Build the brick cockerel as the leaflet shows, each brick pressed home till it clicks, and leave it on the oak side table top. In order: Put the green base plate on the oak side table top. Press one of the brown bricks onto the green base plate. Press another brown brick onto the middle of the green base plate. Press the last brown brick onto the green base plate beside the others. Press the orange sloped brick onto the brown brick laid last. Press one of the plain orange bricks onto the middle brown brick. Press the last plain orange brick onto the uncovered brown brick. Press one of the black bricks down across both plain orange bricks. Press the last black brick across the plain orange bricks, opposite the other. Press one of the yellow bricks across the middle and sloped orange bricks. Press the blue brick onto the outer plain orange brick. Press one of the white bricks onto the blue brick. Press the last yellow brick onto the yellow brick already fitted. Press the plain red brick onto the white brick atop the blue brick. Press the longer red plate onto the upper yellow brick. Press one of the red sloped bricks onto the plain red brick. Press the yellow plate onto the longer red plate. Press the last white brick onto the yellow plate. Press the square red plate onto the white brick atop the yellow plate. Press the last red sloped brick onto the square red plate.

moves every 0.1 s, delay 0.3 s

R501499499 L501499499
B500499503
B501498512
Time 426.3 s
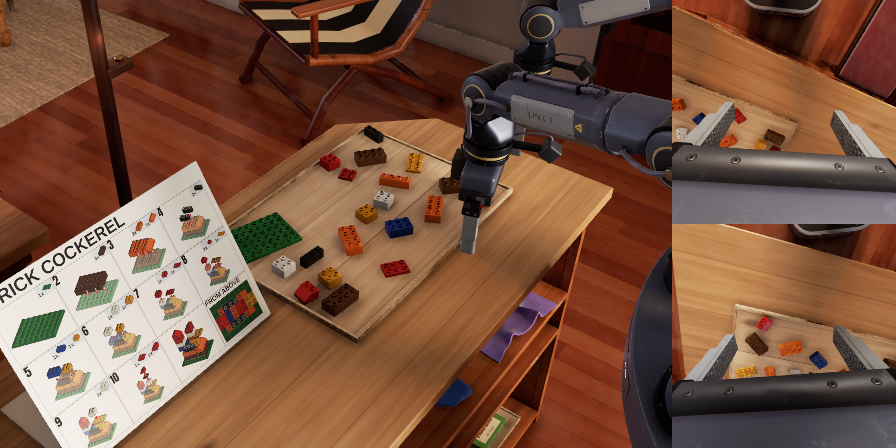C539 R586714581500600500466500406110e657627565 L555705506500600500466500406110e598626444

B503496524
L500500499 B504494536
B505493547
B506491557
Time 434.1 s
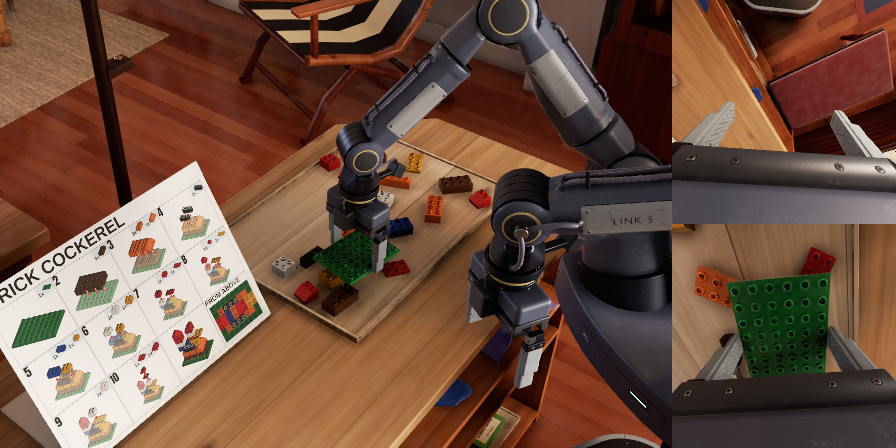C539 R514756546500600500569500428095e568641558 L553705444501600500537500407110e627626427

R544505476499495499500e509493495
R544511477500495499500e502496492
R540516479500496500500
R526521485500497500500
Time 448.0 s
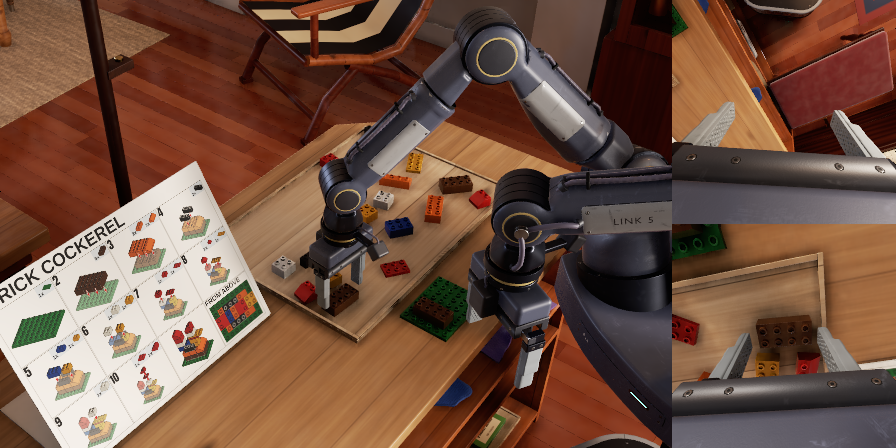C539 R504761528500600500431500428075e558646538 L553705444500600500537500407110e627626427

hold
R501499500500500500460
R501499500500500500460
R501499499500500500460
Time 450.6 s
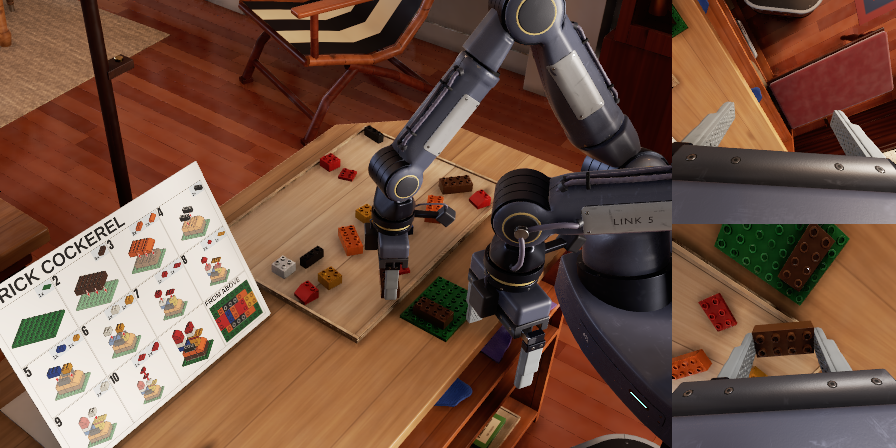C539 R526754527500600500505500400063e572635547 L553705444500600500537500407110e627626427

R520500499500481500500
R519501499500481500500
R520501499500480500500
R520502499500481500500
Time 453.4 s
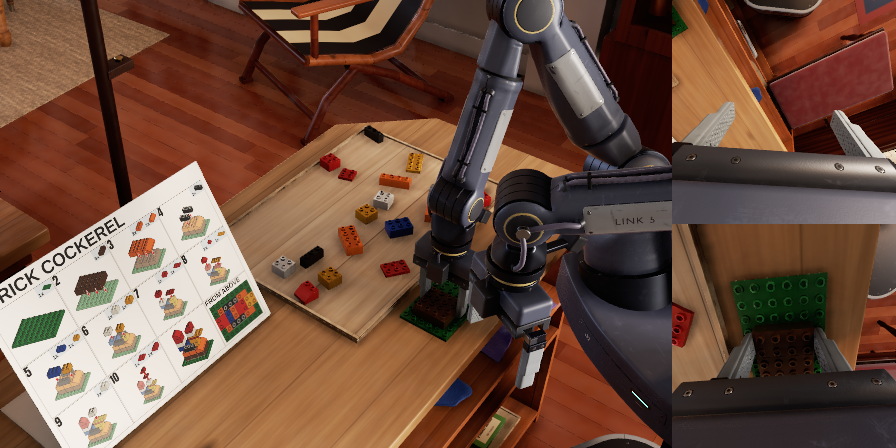C539 R549767526499600501579501438063e570636548 L553705444500600500537500407110e626626427

R502499500
R502499500
hold
hold
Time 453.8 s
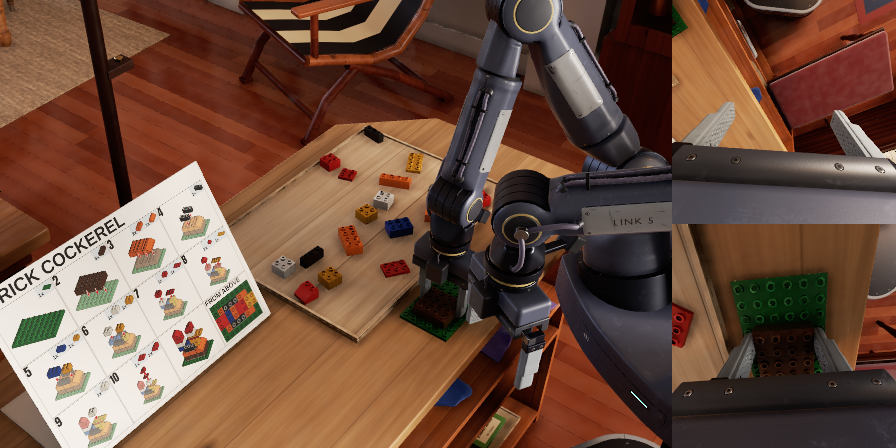C539 R549767526500600500579500438063e571636549 L553706444500600500537500407110e626626427

hold
R501497500
R501489500
R501480503
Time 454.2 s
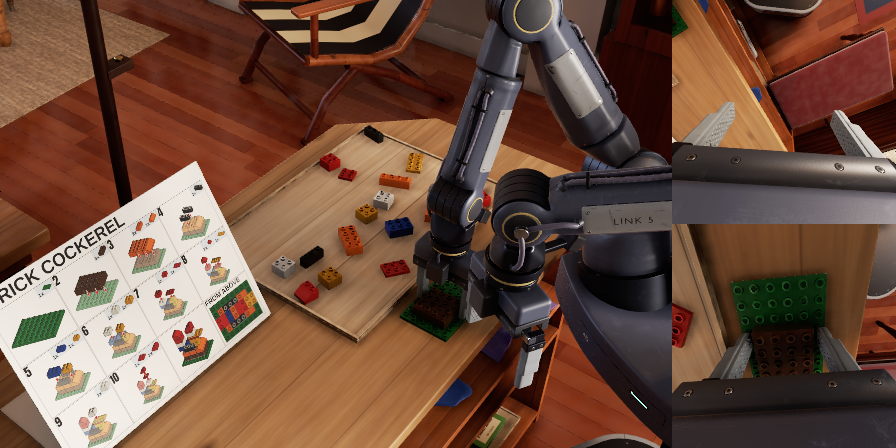C539 R550767526500600500579500438074e571636549 L553705444500600500537500407110e627626427

R504478516500495500500
R507482532500490500500
R509487546500487500500
R510491553500486500500
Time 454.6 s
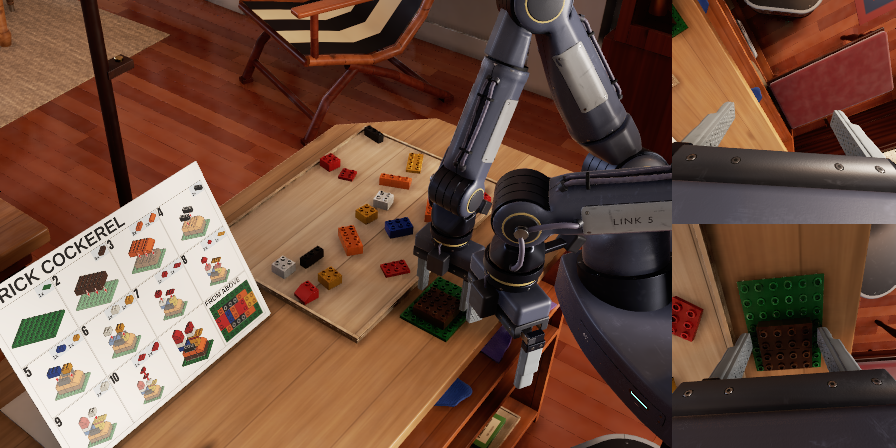C539 R549762527500600500579500438074e575634552 L553705444500600500537500407110e627626427

R510494555500485500500
R511496556501484500500
R511497555501484500500
R510498554501484500500
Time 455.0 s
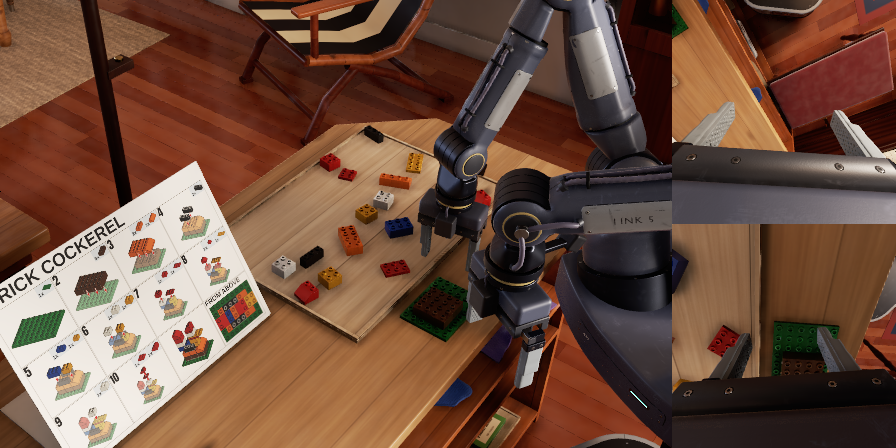C539 R553756547500600500589500455074e588630562 L553705444500600500537500407110e627626427

R510498555500484500500
R511499555500484500500
R511499556501483500500
R511500555501483500500
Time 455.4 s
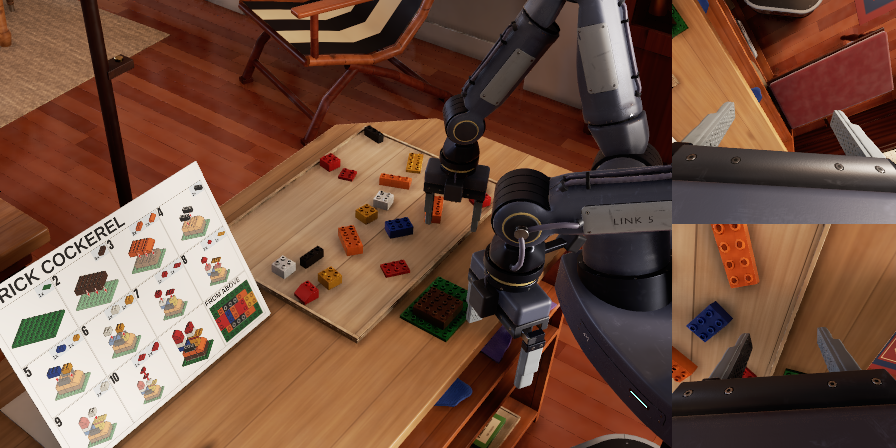C539 R558755571500600500597500476074e596629567 L553705444500600500537500407110e627626427

R511502556501484500500
R511504554500485500500
R509508545500487500500
R507510533501490500500
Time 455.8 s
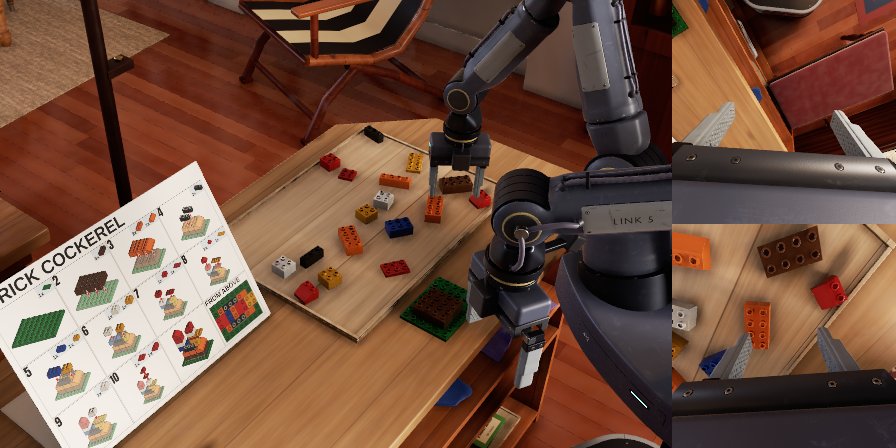C539 R562755594500600500600500500074e597630571 L553705444500600500537500407110e626626427

R504507517501494501500
R502502505
hold
hold
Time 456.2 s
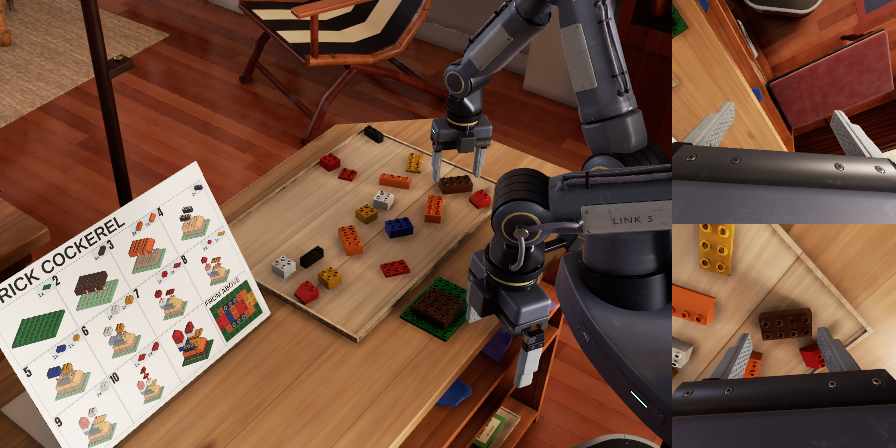C539 R565759612500600500599500516074e595635579 L553705444500600500537500407110e626626427

hold
hold
R502505500
R502512500
R502515500
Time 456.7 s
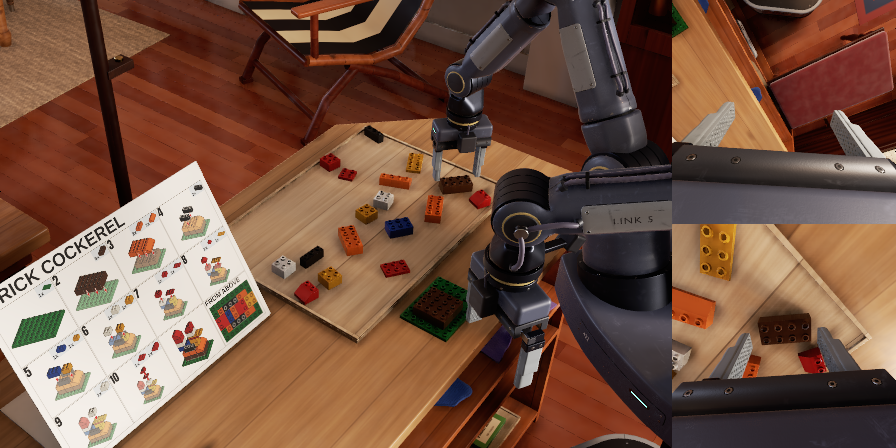C539 R565759612500600500599500517074e595636580 L553705444500600500537500407110e626626427

R502513500
R502507500
hold
R501499499
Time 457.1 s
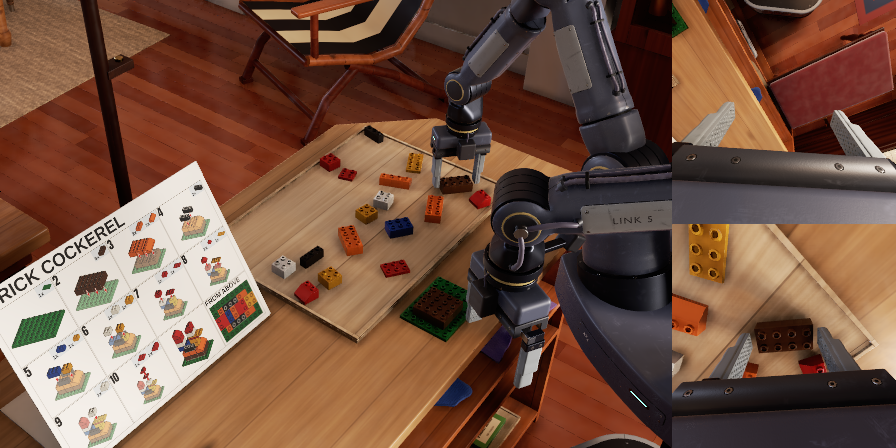C539 R565765612500600500599500517074e593638582 L553705444500600500537500407110e626626427

R501499499500500500460
R501499500500500500460
R501499500500500500460
hold
R501499499500500500460
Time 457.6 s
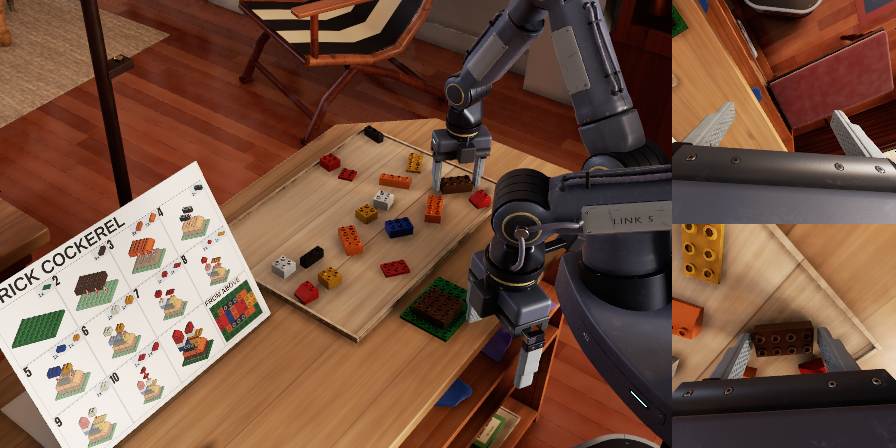C539 R566766612500600500599500517074e592639583 L553705444500600500537500407110e627626427

R501499499500500500490
R501497499500500500490
R501487500500500500490
R501476497
R499474485500504500500
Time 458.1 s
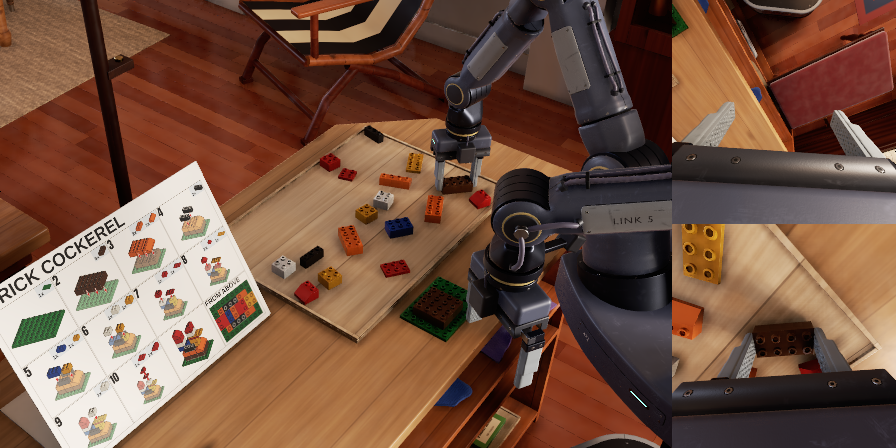C539 R566766612500600500599500517063e592639583 L553705444500600500537500407110e626626427

R497481470500509500500
R495487458500513500500
R495492451500515500500
R494495448500516500500
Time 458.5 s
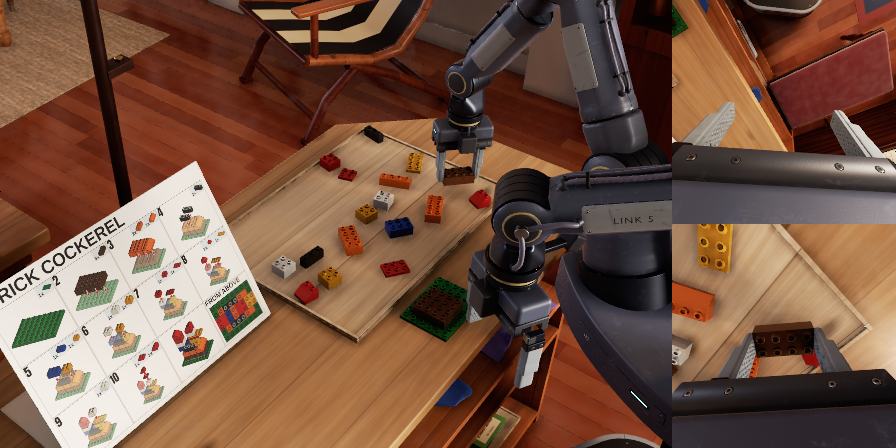C539 R565757608500600500599500513063e595635578 L553705444500600500537500407110e627626427

R494496448500516500500
R494498447499516500500
R494498447499516500500
R494499446499516500500
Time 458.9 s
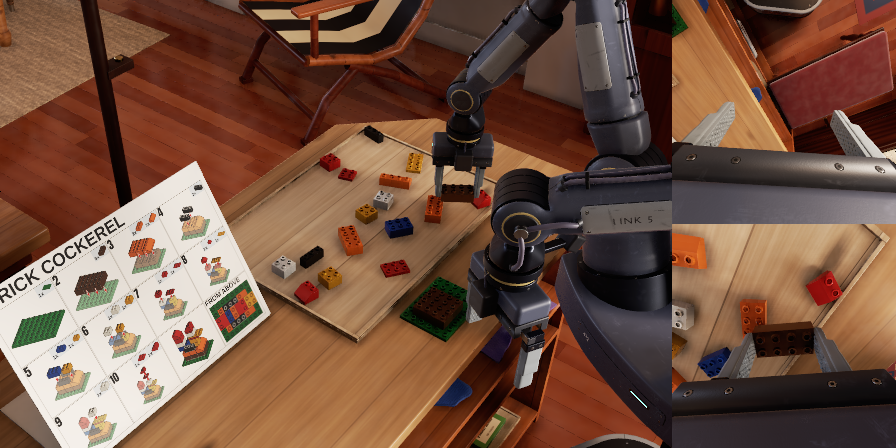C539 R562754588500600501600500491063e598629570 L553705444500600500537500407110e626626427

R494500448500516500500
R495501448500516500500
R495501448500516500500
R494503447499517501500
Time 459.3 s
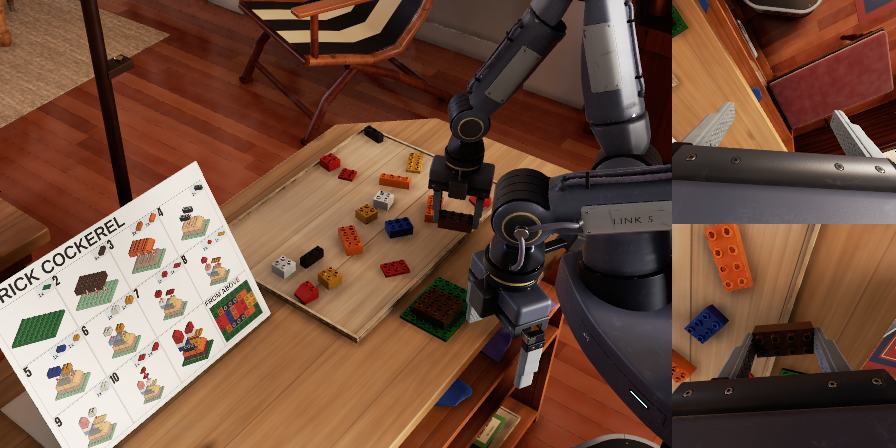C539 R559754565500600500595500469063e598628566 L553705444500600500537500407110e626626427

R494505450499516501500
R496509459499513500500
R497511470500509500500
R499507485500505500500
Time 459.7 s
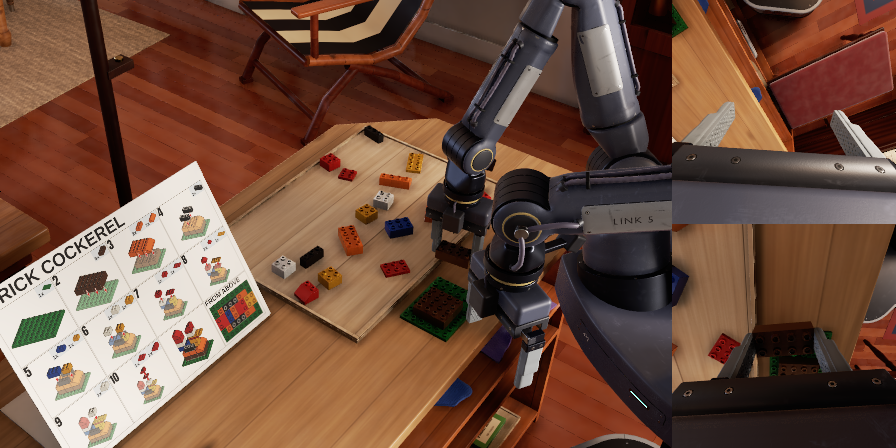C539 R556755543500600500585500448063e592628563 L553705444500600500537500407110e627626427

R500502494
hold
hold
R502502501
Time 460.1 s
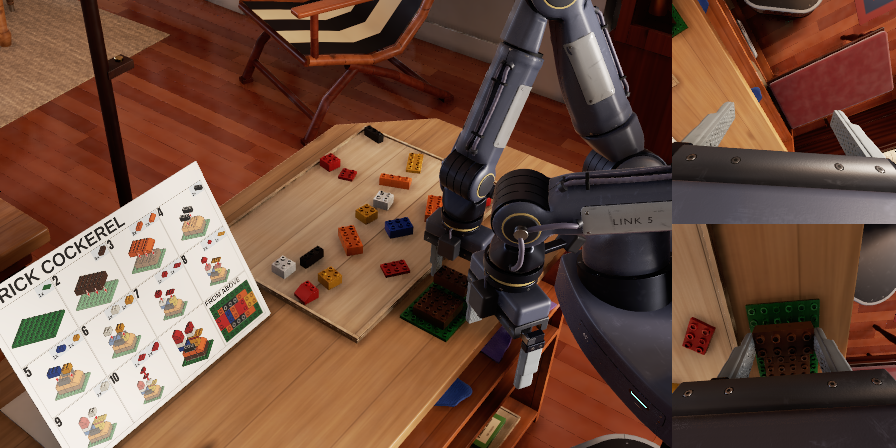C539 R554759532500600501579500438063e582631557 L553705444500600500537500407110e627626427

R502505502
R502508502
R501510500
R501509499
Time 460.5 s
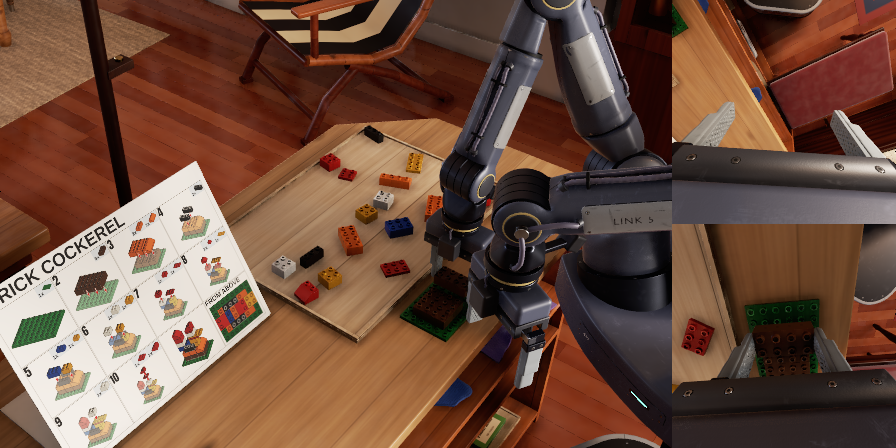C539 R555760533500600500579500438063e581631557 L553705444500600500537500407110e627626427

R500507499
R501506500
R501505500
R501506500
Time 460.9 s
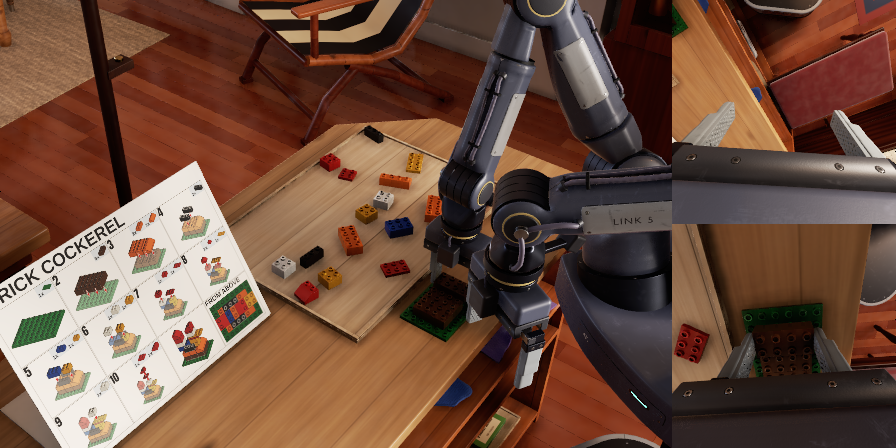C539 R555764533501600500579500438063e577633555 L553705444500600500537500407110e627626427

R501508500
R501513500e486509496
R501514500
R501512500
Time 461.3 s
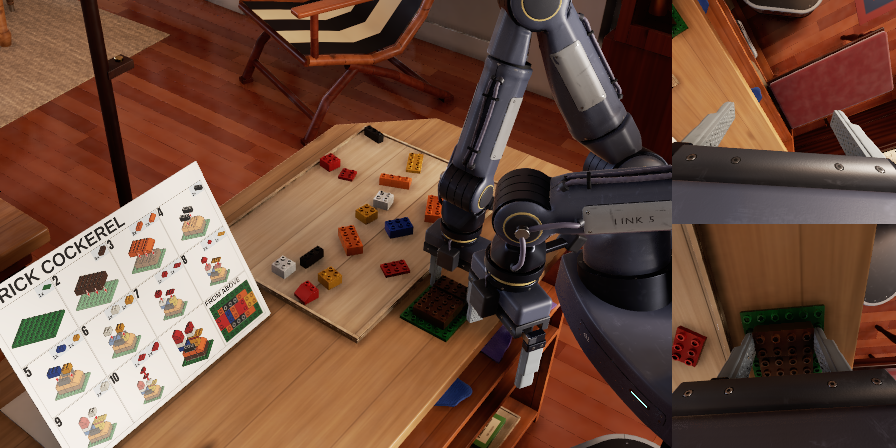C539 R555765533500600500579500438063e575634554 L553705444500600500537500407110e627626427

hold
hold
R501505500
R501500500500500500511
